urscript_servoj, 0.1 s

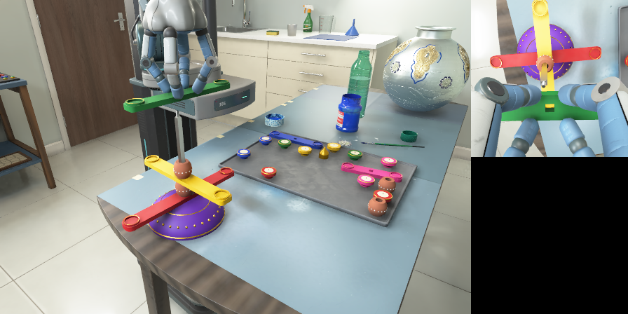R joints 91 -60 21 76 -5 83 -66, 420 -369 308, 0 1 -100, 76 65 1, 37, tips 0 -26 158, 27 0 158, 0 30 158, -31 0 158. Torso joints 579. Base. Camera 913 -748 458, -61 66 -45, 73 68 -1
servoj([1.5834, -1.0525, 0.3711, 1.3339, -0.0852, 1.4438, -1.1520])
rq_move(196)
set_thumb([0.000, -0.026, 0.158])
set_index([0.027, 0.000, 0.158])
set_middle([0.000, 0.030, 0.158])
set_ring([-0.031, 0.000, 0.158])
set_torso([0.579])
set_base([0.000, 0.000, 0.0000])

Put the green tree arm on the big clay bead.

servoj([1.6143, -1.0778, 0.3732, 1.3519, -0.0084, 1.4323, -1.2948])
rq_move(220)
set_thumb([0.000, 0.000, 0.145])
set_index([-0.008, 0.000, 0.138])
set_middle([0.000, -0.006, 0.139])
set_ring([0.005, 0.000, 0.139])
set_base([0.000, 0.000, 0.0001])
